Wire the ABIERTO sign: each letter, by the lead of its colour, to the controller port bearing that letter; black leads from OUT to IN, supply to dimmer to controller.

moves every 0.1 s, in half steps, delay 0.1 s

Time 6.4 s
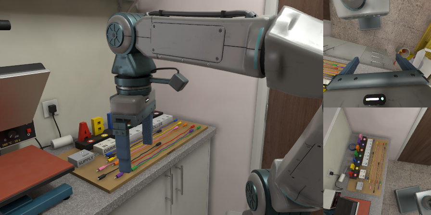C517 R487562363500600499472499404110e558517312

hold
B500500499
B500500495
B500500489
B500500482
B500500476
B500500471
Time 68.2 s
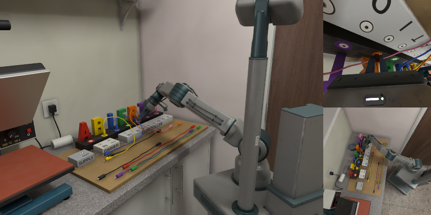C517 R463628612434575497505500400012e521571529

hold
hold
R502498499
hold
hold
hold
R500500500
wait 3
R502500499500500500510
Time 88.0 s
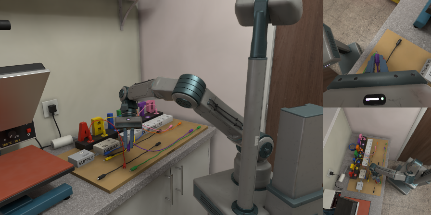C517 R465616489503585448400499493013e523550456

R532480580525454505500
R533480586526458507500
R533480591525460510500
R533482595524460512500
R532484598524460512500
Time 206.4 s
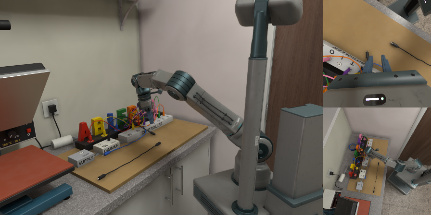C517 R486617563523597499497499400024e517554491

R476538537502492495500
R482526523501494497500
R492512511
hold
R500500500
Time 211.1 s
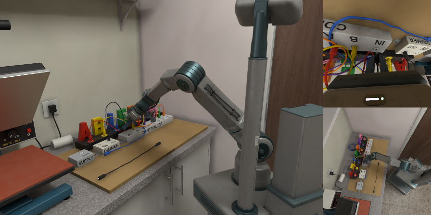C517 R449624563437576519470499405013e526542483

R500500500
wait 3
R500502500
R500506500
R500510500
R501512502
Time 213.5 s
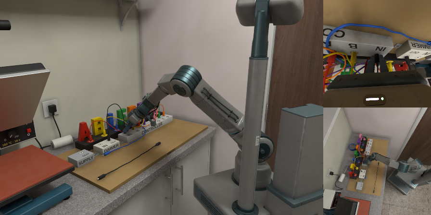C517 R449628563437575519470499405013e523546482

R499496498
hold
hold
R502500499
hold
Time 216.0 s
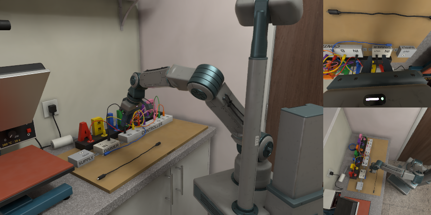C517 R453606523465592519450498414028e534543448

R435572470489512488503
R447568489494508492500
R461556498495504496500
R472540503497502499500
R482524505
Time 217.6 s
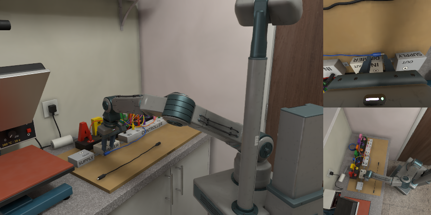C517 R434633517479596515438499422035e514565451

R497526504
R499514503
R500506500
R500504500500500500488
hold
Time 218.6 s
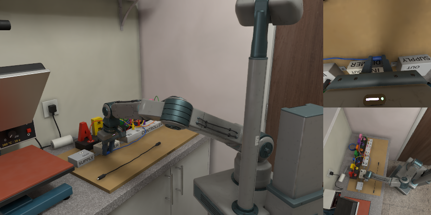C517 R434638518478596516438499422027e512568452

hold
hold
R511504490500492500500
R525504483500486500500
R533502476497482499500
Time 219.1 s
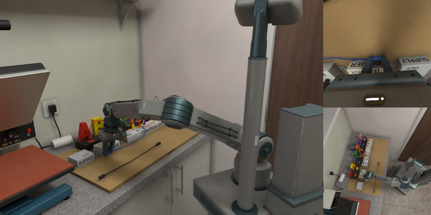C517 R434638518478596516439499421027e513567451

R534502478497482499500
R527502482499486498500
R522504486499488498510
R512502492
hold
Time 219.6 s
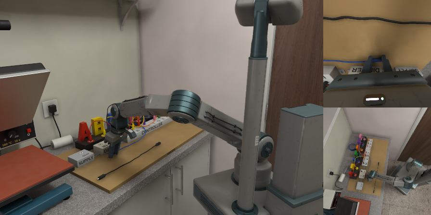C517 R441638513476596512451499413027e518561448

hold
R501496502
R501476502499502498500
R501454502498508496500
R502450504490522489500
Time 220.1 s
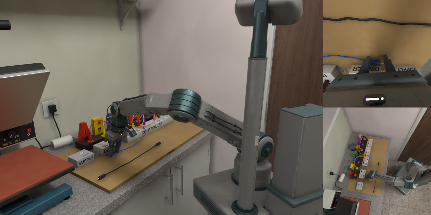C517 R442635513477597511451498413037e519560448

R500458504484536481497
R500470509478542480500
R501482506475544481500
R504488507473546482500
R501492506472546485500
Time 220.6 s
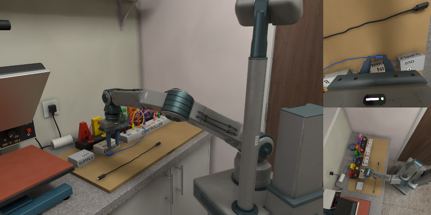C517 R442626514495600498424495436034e513563457

R501494506471544488500
R501492506470544490497
R501494506468544494500
R499496507466544495500
R500496509468544498500
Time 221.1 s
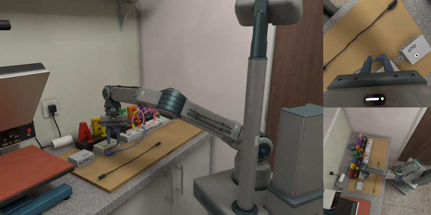C517 R442624516499596471404491475031e509566473

R500498509469544500497
R501498506469544505500
R502500508470542507500
R502502508471542508500
R500504509471540510500
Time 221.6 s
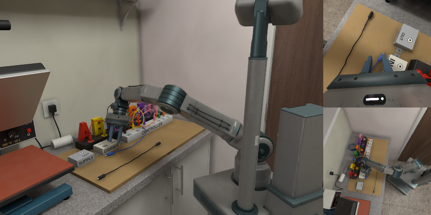C517 R442624518480583448402488518028e510564481

R499506507477534512500
R501510506481528512497
R502512504487520509497
R500514504493514504500
R500510500496508502500
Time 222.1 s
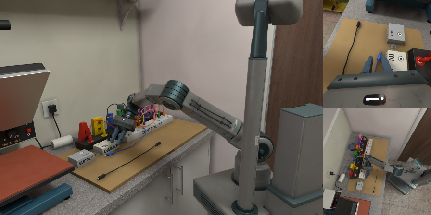C517 R442626520458570442412486546025e512560483

hold
hold
hold
hold
R492502497494514496494
R485506492487530493500
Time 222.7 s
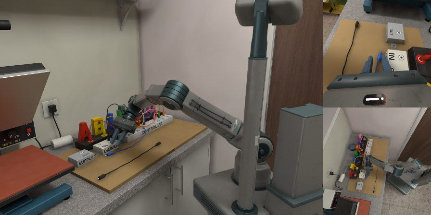C517 R442627520456569442414486548025e512560482

R480514488483540493500
R480522488482542496500
R482532491487532496500
R487538493492520497500
R494534496
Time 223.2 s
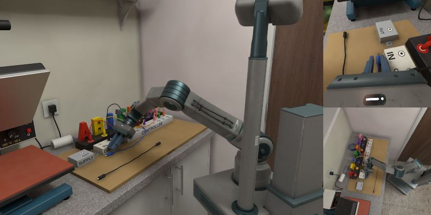C517 R437632517443564449432499574019e512559478

R499526498
R500514500
R500506500500500500481
hold
hold
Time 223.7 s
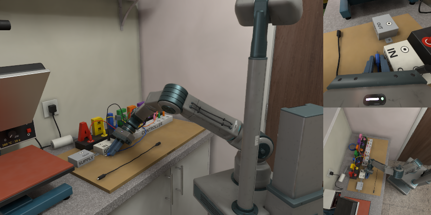C517 R436638517441563450435500576013e511562477

hold
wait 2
R503476501502496499500
R505452502504490495500
R514434506509478491500
R524432512513464486500
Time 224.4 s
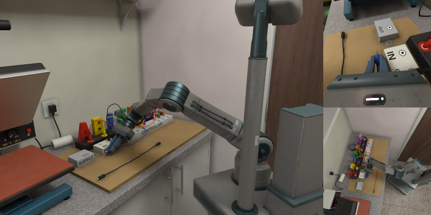C517 R437631517445566448431500573013e512560477

R531440522519456484500
R537450528521454485500
R541460533524454485500
R544466538527456486500
R545470544530456489500
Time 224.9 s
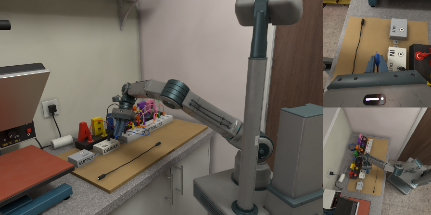C517 R445618523474581447410499543013e513559484

R548472550531458491500
R550474558532460493500
R552476563534460496500
R555478568535460498500
R554480571534462501500
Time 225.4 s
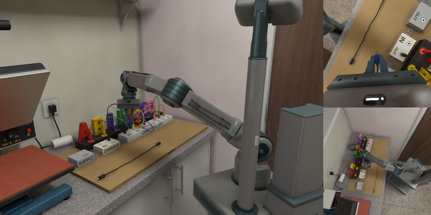C517 R460610539499596471400499501013e513558486

R554482576536466504500
R555482577537466506500
R553480578536466509500
R551482582537468510500
R548484585536468513500e532464488
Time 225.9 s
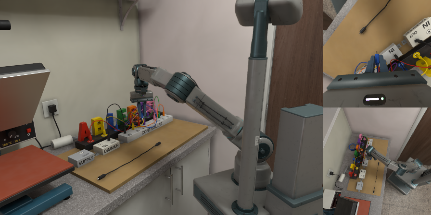C517 R473606558498600501404498471013e518552481

R546482586535470516500
R541482589534470519500
R533482591535470520500
R521484595534472523500
R510492594533476526500
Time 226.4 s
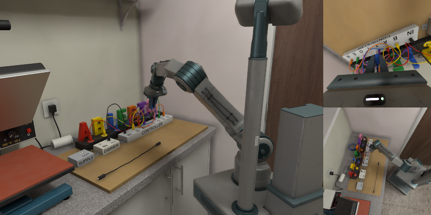C517 R485601584476592532418499442013e527542481

R493520587531480525500
R481550573525486523500
R476572550516492514500
R479580529506496508500
R480572514
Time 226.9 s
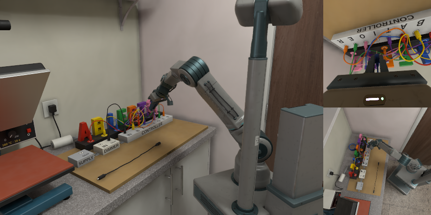C517 R483609603457578546427499432013e532539494

R484558513501500502500
R488540508
R492526506
R495512503
hold
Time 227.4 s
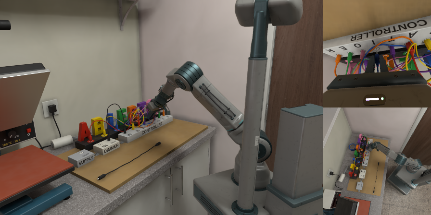C517 R479624606455576546427499431013e527545500

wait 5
R500500500
hold
hold
R504502498500502500500
R505506497
R504508498
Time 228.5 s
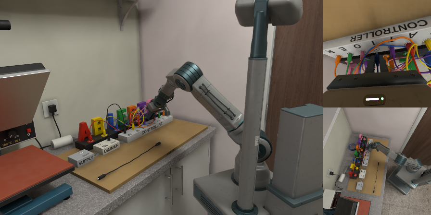C517 R480624606455576547427499432013e527545500

R502510499
R500514500
R500516500
R500516500498500501500
hold
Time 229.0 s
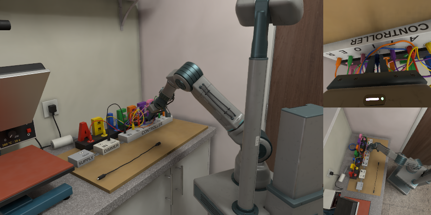C517 R480626605455576547427499432013e527545500

hold
R498512501
R498520501499500498500
R498526501496500497500
R498530501495500496500
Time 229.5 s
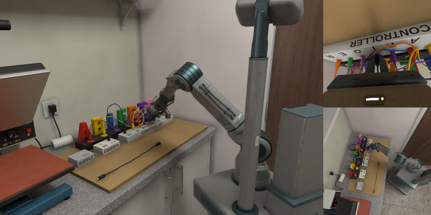C517 R480627605455576547427498432013e527545501

R498534501
R499530498495500496500
hold
R499528498
R499520498496500497500
R499510498
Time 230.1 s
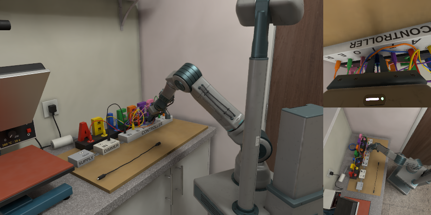C517 R480628606455576547426498432013e526546501

R498504501499498498500
R498500501500498500500
R498498501
hold
hold
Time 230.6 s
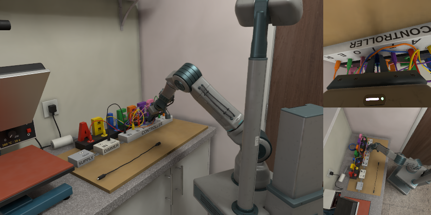C517 R480628606455577546427498432013e526546501

R498498501501500502510
R500498500501500502508
R500500500
hold
R506490495
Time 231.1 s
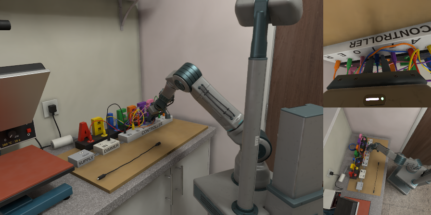C517 R480628606455576547427498432021e526546501

R513472482500502500500
R523450466498504496500
R529432447495508494500
R525426431488514490500
R519426418482520487500
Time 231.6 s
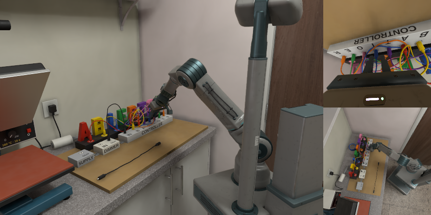C517 R483621600457577547425499433021e530540492

R506436411477524482500
R497446407475528481500
R488458405470532481500
R480466404469532482500
R476474404468532485500
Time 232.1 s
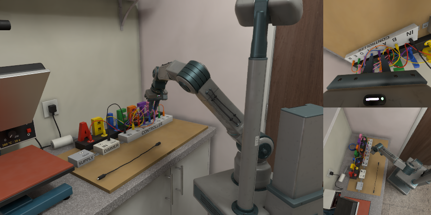C517 R485602575479591535412498453021e528542472

R472480402467532488500
R468484402465530489500
R464488404464530491500
R463494405465530493503
R462498403464530496500
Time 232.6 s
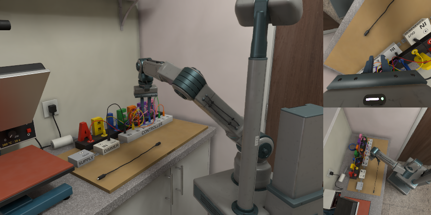C517 R479597551496599512403498477021e524546468

R459500402464530496500
R459504402463530499500
R457508403465530502500
R457512403464530505500
R456518406464530505500
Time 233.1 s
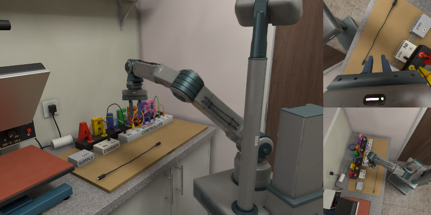C517 R467597523497597478400499509024e523548466

R455522408465530507500
R455528408467530510500
R456532410470530511500
R455540413471528513500
R456550417471526515500
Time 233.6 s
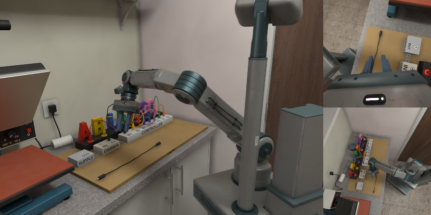C517 R456603500483587453406500534024e524548460

R458560423473526514500
R460568431478524514500
R466570443481520512500
R474568457485516510500
R481556472490512507500
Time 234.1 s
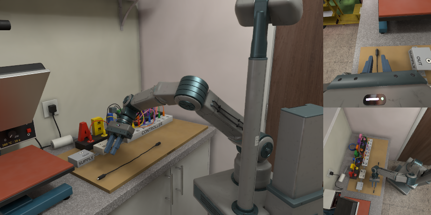C517 R444620478459569440418500557024e524551451

R487542484494508505500
R494526492
hold
hold
hold
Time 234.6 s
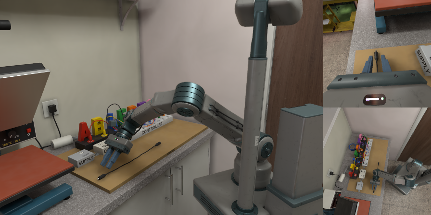C517 R441630473453564439421500562024e522555449

hold
hold
R492506484500498500496
R485512471
R485524471500498500500
R489530479
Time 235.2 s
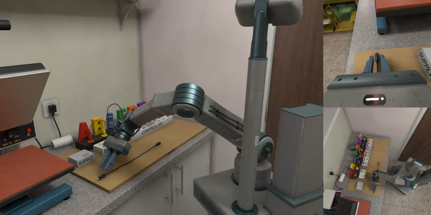C517 R439631470454564439421500561020e521556448

R492530488
R497522495
R500512500
R501506502
R500502500
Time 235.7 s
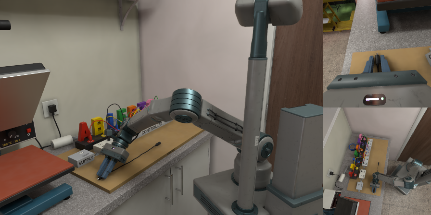C517 R438638467454564439421500561020e519560446

hold
R502500499500498500480
hold
hold
hold
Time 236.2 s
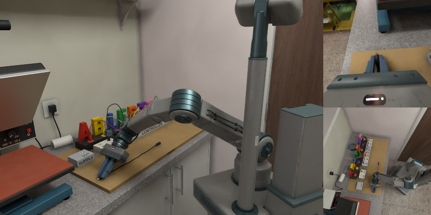C517 R438638467454564438420500560012e519560447

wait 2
R500476500502498499500
R499452498507494496500
R495436494517486489500
R492432493527476482500
R492442497535470480500
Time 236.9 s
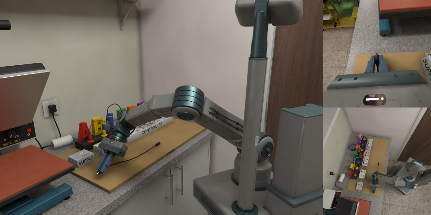C517 R437629467460569440417500556012e521557446

R495454503538468483500
R496464509539468484500
R496468518542466485500
R498472526543466487500
R499472534542468490500
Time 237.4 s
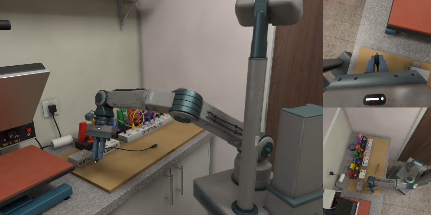C517 R436617468488592462404499528012e519561446

R502472544542468494500
R503472555543468496500
R502472562544470498500
R500474570546470501500
R495474579545470504500
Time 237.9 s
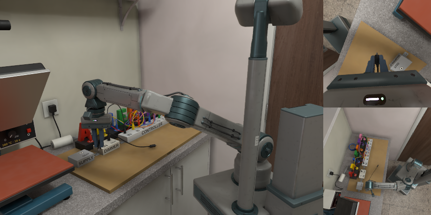C517 R436610481500600500400500498012e516565446

R492474585543472505500
R484474591540476509500
R477476595539478510500
R470482600537480510500
R466494605536482513500
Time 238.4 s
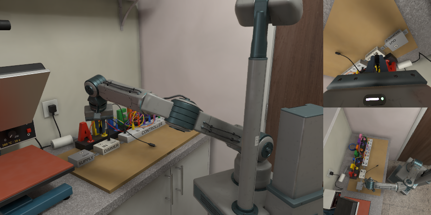C517 R432603504489592537404499473012e516567444

R465516599533486512500
R468542586528490511500
R475568557517492507500
R488580529507496505500
R496572509
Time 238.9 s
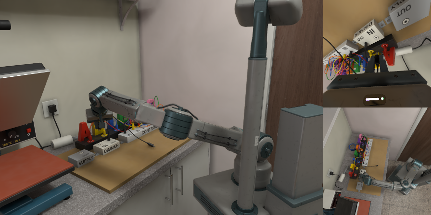C517 R424611528476578558408500461012e511576445

R499560503501500502500
R500542500
R502528499
R502514499
hold
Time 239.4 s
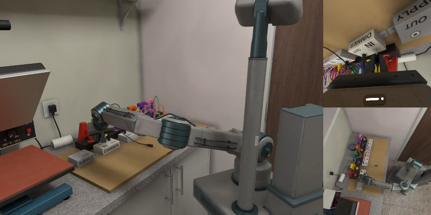C517 R423625529474577559408499461012e510582442

hold
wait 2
R501502502
R502506504
R502510504
R501512502
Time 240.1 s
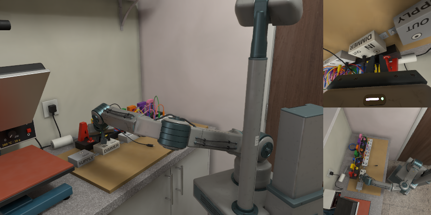C517 R423626529474577559408499461012e509582442

R500516500497500499500
R502520499
R502520499
hold
hold
